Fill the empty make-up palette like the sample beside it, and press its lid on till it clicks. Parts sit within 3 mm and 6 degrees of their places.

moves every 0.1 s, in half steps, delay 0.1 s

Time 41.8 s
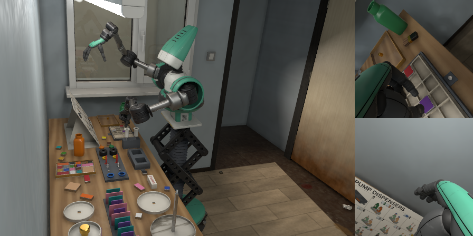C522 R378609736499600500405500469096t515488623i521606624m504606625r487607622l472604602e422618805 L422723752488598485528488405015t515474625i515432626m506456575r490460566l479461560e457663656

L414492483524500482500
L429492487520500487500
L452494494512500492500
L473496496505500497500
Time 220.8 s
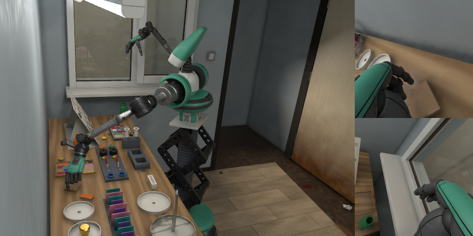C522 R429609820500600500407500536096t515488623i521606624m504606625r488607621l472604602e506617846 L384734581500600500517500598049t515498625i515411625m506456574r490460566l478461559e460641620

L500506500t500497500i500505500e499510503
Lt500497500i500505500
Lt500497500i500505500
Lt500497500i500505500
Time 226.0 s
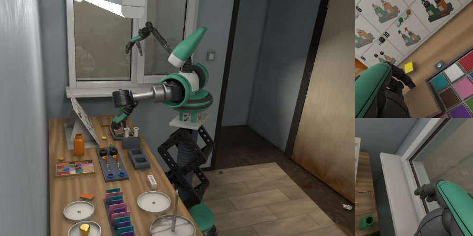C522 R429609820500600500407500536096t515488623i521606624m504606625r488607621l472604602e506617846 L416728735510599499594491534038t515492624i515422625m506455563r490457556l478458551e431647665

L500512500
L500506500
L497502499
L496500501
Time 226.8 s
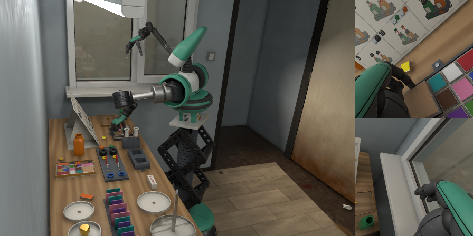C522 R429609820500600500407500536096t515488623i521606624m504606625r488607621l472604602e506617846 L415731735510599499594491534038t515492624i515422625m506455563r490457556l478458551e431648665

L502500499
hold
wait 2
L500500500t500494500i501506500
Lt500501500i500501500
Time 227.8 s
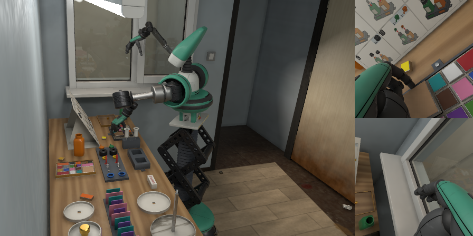C522 R429609820500600500407500536096t515488623i521606624m504606625r488607621l472604602e506617846 L415731735510599499594491534041t515494624i515420625m506455563r490457556l478458551e431648665

L501478497t500505500i500491500m500501505r500501502l500501501
L498460489t500502500m500500506r500502506l501502505
L492442470498496501500t500499500i500494500m500500506r500502504l500502504e504466463
L487432441498492501500m500500506r500503504l501502504e511456442
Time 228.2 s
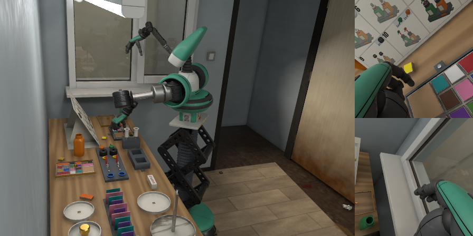C522 R429609820500600500407500536096t515488623i521606624m504606625r488607621l472604602e507617846 L415726734510600499593491534049t515498624i515412626m506456568r490459559l478460554e431645662

L479434408498488501500m500501505r500501505l501501505
L476450381497486499500l501500504
L471468368497486499500m500500502
L471482363497486499500r500500502l500500501
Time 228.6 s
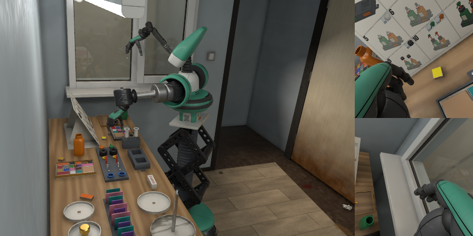C522 R429609820500600500407500536096t515488623i521606624m504606625r488607621l472604602e506617846 L411714715509600498590492542047t515496624i515411626m506457573r490460565l479461559e439639642

L474492361497484499500e577488403
L474496361496484501500
L477498361496486501500
L478500360496486501500
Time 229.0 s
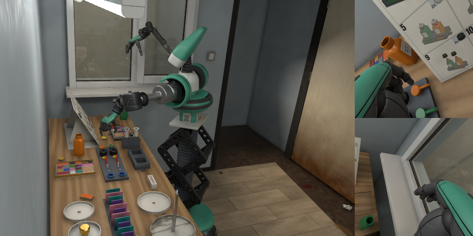C522 R429609820500600500407500536096t515488623i521606624m504606625r488607621l472604602e506617846 L405712687509600497586493551047t515496624i515411626m506456574r490460566l479461559e455637623

L482500358497484502500
L485500359497484502500
L487500359497484499500
L490500360497486499500
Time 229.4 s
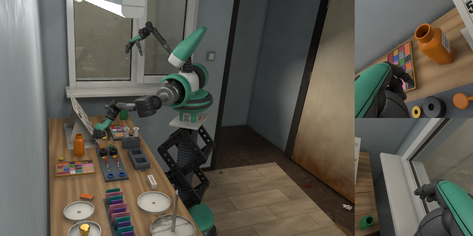C522 R429609820500600500407500536096t515488623i521606624m504606625r488607621l472604602e506617846 L401712658509600496580495560047t515496624i515411626m506456574r490460566l479461559e473638612

L493500357496486501500e576502478
L498500357497486502500e568504479
L501500357496484501500e559504484
L503498358496484501500e550502488
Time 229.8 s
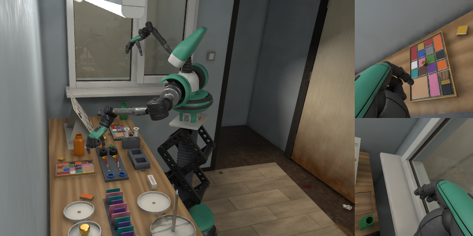C522 R429610820500600500407500536096t515488623i521606624m504606625r488607621l472604602e506617846 L400713629510599495574496568047t515496624i515411626m506456574r490460566l479461559e487638608

L506500359496484501500e542502494
L509500359498486501500e535500495
L511502358497486499500e525498498
L512506357496486501500e513500498
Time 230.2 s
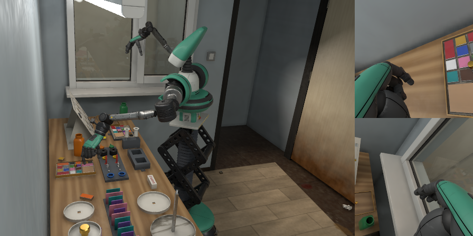C522 R429609820500600500407500536096t515488623i521606624m504606625r488607621l472604602e507617846 L401713601510599495566497575047t515496624i515411626m506456574r490460566l479461559e494638607

L514518360496484501500e502506499
L513528366496484501500
L512544386496486501500
L510554411496490501500
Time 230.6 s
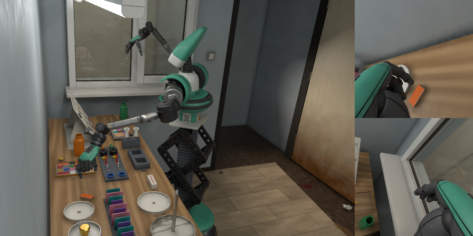C522 R429609820500600500407500536096t515488623i521606624m504606625r488607621l472604602e506617846 L404717573512599494558498582047t515496624i515411626m506456574r490460566l479461559e491639607

L508556444497492499500
L503548469498494501500
L501536490498496501500
L501524497
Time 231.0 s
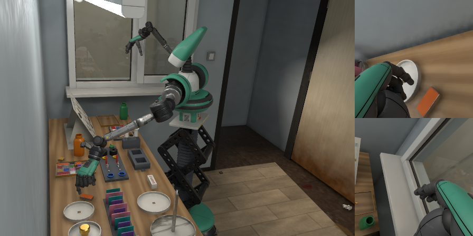C522 R429609820500600500407500536096t515488623i521606624m504606625r488607621l472604602e506617846 L405727562512599493554499584047t515496624i515411626m506456574r490460566l479461559e485639609

hold
hold
hold
L501500502t500498500i500502500
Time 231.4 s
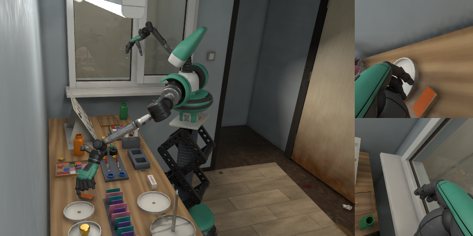C522 R429609820500600500407500536096t515488623i521606624m504606625r488607621l472604602e506617846 L405729562512599493553500585047t515496624i515411626m506456574r490460566l479461559e484639609

L501502502t500496500i500504500
L501504502t500496500i500504500
L501502502500498500500t500496500i500504500
L501502502t500496500i500504500
Lt500496500i500504500
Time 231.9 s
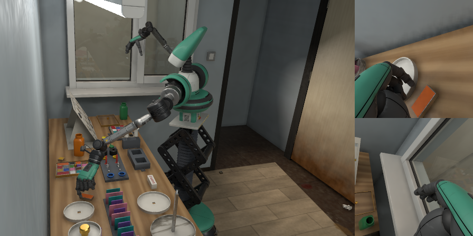C522 R429609820500600500407500536096t515488623i521606624m504606625r488607621l472604602e506617846 L405730563512599493553500585040t515491624i515416626m506456574r490460566l479461559e484639609

L501502502t500496500i500505500
L501504502t500496500i500505500
L501510502i500505500
L500516500t500497500i500505500
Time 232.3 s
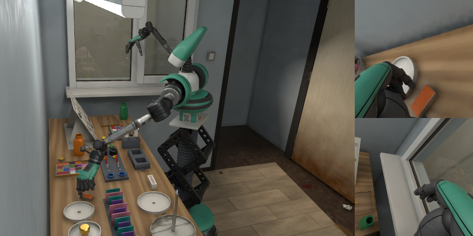C522 R429609820500600500407500536096t515488623i521606624m504606625r488607621l472604602e506617846 L405731563512599493552500585033t515487624i515421626m506456574r490460566l479461559e483639609

L499520498500498500500t500496500i500505500
L498520497t500496500i500506500
L499514496t500496500i500506500
L499506496t500496500i500506500
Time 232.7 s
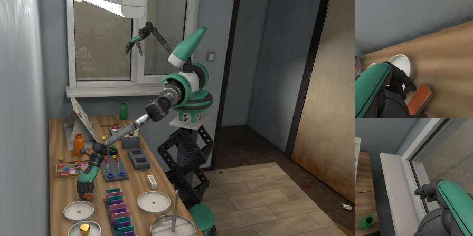C522 R429609820500600500407500536096t515488623i521606624m504606625r488607621l472604602e506617846 L405735563512599493552500586025t515483624i515428626m506456574r490460566l479461559e480639610

Lt500495500i500506500
Lt500495500i500506500
Lt500495500i500506500
Lt500495500i500506500
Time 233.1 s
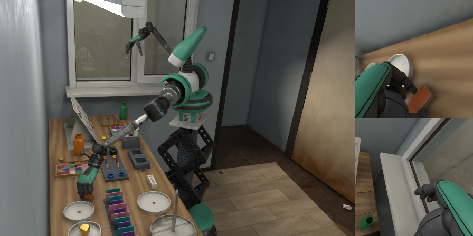C522 R429609820500600500407500536096t515488623i521606624m504606625r488607621l472604602e506617846 L405735562512599493552500586017t515478625i515434626m506456574r490460566l479461559e479639610

Lt500497499i500504499
Lt501493498i501508497m500500498r500500498l500499499
L500500500t501489497i502512496m500500497r500500497l501500497
Lt501488497m500500497
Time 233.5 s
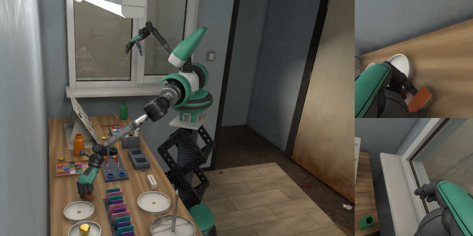C522 R429609820500600500407500536096t515488623i521606624m504606625r488607621l472604602e506617846 L405735562512599493552500586015t515477624i515437625m506456573r490460565l479461559e479639610

Lt501487497m500500497r500500497l501499497
Lm500500497r500500497l501500497
Lm500500497r500500497l500500498
L500490500t502488498m500500497r500500497l500500498
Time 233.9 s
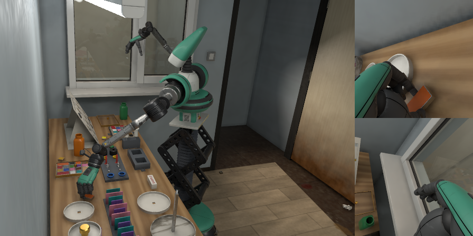C522 R429609820500600500407500536096t515488623i521606624m504606625r488607621l472604602e506617846 L405735562512599493552500586014t514476624i515437625m506456569r490460561l479461555e479639610

L499472503
L498448516498502501500m500500497r500499497l500499498e535488488
L497426536498508501500
L496418563498512501500m500500497l500499498
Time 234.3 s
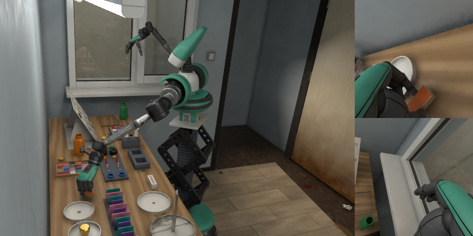C522 R429609820500600500407500536096t515488623i521606624m504606625r488607621l472604602e507617846 L405728564511599492552501585014t515476624i515437625m506456566r490460558l479460553e486637608

L496422594498514501500
L492436621497516502500m500499498r499499499l500499499
L492452635497518502500
L492470643498518501500
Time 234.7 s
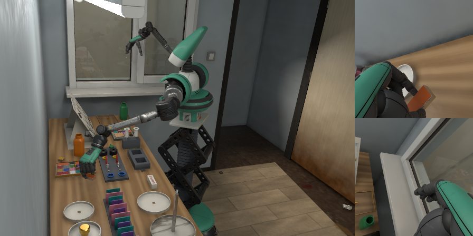C522 R429609820500600500407500536096t515488623i521606624m504606625r488607621l472604602e507617846 L404714583509599489561504579015t515476624i515437625m507455563r490459557l478459551e495635607

L496484645498516501500r500498499e496502501
L497492646498516501500e484506501
L497498646498516501500
L497500646498516501500
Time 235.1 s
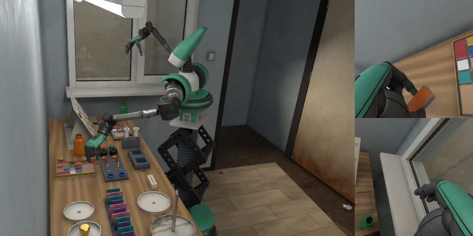C522 R429610820500600500407500536096t515488623i521606624m504606625r488607621l472604602e506617846 L403710611506599486569506572015t515476624i515437625m507455563r490457556l478459551e493636607

L499502645499518503500
L502502643499518503500
L505500641498516501500
L507500643498516501500
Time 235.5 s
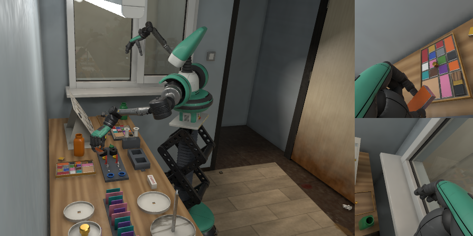C522 R429609820500600501407500536096t515488623i521606624m504606625r488607621l472604602e506617846 L403710640502599484577509563015t515476624i515437625m507455563r490457556l478459551e480637610

L509500643498516501500
L509500643499518503500
L511500642499516503500e398512559
L514500640499516503500e396510575
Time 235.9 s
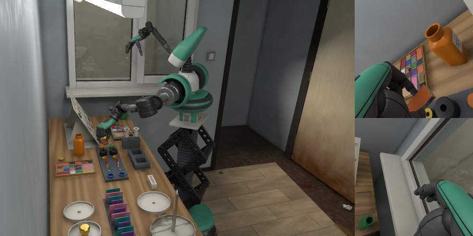C522 R429609820500600501407500536096t515488623i521606624m504606625r488607621l472604602e506617846 L405711669498598483584511554015t515476624i515437625m507455563r490457556l478459551e460639619

L516498639498516504500e398510585
L520500641497518502500e404516598
L520502641497518502500e412520610
L522500640499516503500e424518616
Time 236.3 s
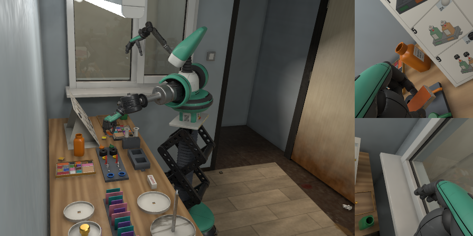C522 R429609820500600501407500536096t515488623i521606624m504606625r488607621l472604602e506617846 L408711697494598481589514544015t515476624i515437625m507455563r490457556l478459551e441642639

L524500640499516503500e437520622
L527500641501518504500e449520626
L527500641499518503500e463520631
L529502640499516503500e472504637
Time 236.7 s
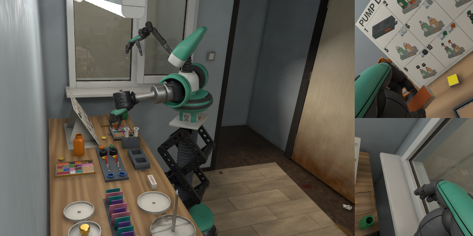C522 R429609820500600501407500536096t515488623i521606624m504606625r488607621l472604602e506617846 L413711725490598482593516533015t515476624i515437625m507455563r490457556l478459551e431646664

L530502639499516503500e481472648
L532510637501518504500e494454653
L531518636501518504500e511478642
L529532625501516504500e523512620
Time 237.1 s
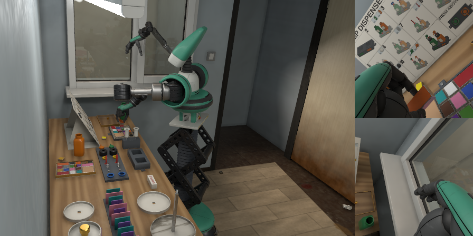C522 R429610820500600501407500536096t515488623i521606624m504606625r488607621l472604602e506617846 L419713753485597482596519523015t515476624i515437625m507455563r490457556l478459551e429641694

L526546603501514504500e529536594
L519554571501512502500e527536566
L511552541501510502500e520536537
L505544518e512534514
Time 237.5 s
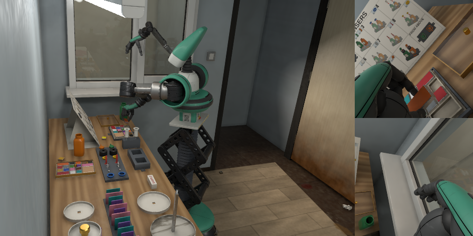C522 R429609820500600500407500536096t515488623i521606624m504606625r488607621l472604602e507617846 L424721772482597483597520514015t515476624i515437625m507455563r490457556l478459551e435648709

L503532505
L501516502
hold
hold
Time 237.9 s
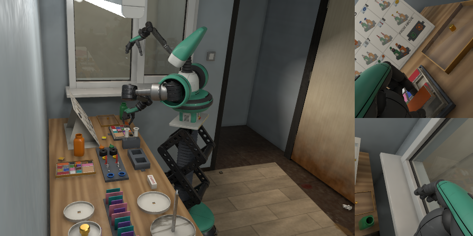C522 R429609820500600500407500536096t515488623i521606624m504606625r488607621l472604602e506617846 L424727773481597483597521513015t515476624i515437625m507455563r490457556l478459551e436651709

hold
L504496507502502499500
L509494513500504500500
L509496513
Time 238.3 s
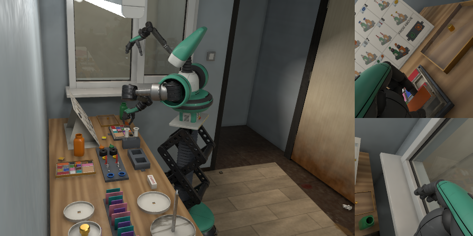C522 R429609820500600500407500536096t515488623i521606624m504606625r488607621l472604602e506617846 L425727774481597484597521512015t515476624i515437625m507455563r490457556l478459551e436651710

L506502506
L502508499
L499512498
L500512500
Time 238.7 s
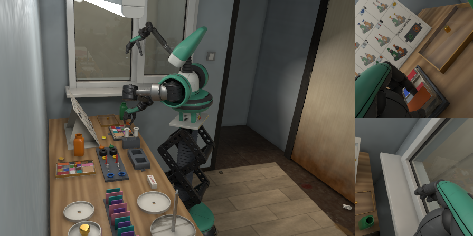C522 R429609820500600500407500536096t515488623i521606624m504606625r488607621l472604602e506617846 L426728775481597484597521511015t515476624i515437625m507455563r490457556l478459551e437652711

L500510500
L500506500
L502504499
L506502498
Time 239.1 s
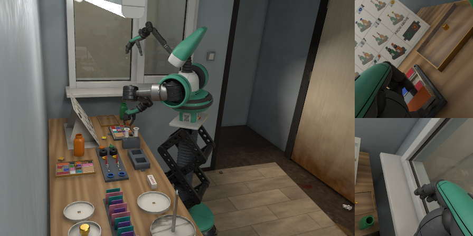C522 R429609820500600500407500536096t515488623i521606624m504606625r488607621l472604602e506617846 L426730775481597484597521511015t515476624i515437625m507455563r490457556l478459551e437653711

L508500497
L506500498
L502502499
hold
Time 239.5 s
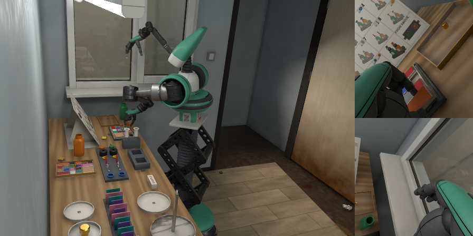C522 R429609820500600500407500536096t515488623i521606624m504606625r488607621l472604602e506617846 L427730775481597484597521511015t515476624i515437625m507455563r490457556l478459551e437654711

L498502501
L498500501
hold
hold
